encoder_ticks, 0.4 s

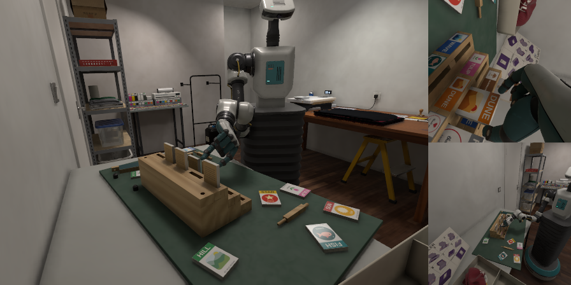R joints 21 -1 100 -8 -58 -63, 607 -289 146, 54 -63 -56, 75 67 -2, 39, tips 15 9 124, 15 81 125, 6 45 63, -10 43 56, -22 42 51. Torso joints 395. Base. Camera 1225 -245 387, -96 -6 -29, -5 100 -4
2284,2041,3191,1962,1388,1334,39,15,9,124,15,81,125,6,45,63,-10,43,56,-22,42,51,395,0,0,2048

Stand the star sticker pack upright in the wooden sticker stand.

2307,2010,3245,2068,1222,1245,43,15,6,124,15,87,125,6,43,73,-10,40,62,-21,39,57,395,0,0,2048
